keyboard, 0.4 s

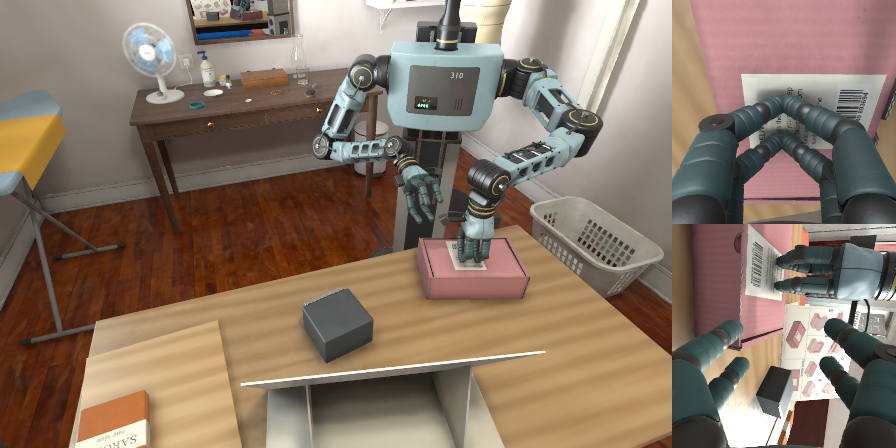R 236 596 866, 27 35 -90, 10 -94 -34, 64, tips 18 -40 131, 19 40 131, -19 40 131, -19 -40 131. L 319 651 737, 0 100 -1, 2 1 100, 0, tips 19 4 130, 19 -5 130, -19 -6 130, -19 3 130. Base. Camera 1520, -1 60 80, 100 2 0

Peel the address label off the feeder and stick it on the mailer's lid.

R> a58 r16 s2 i2 q15 j1 L> a1 r11 w16 thumb 0 19 12 index 0 -27 19 middle 0 -28 18 ring 0 28 19
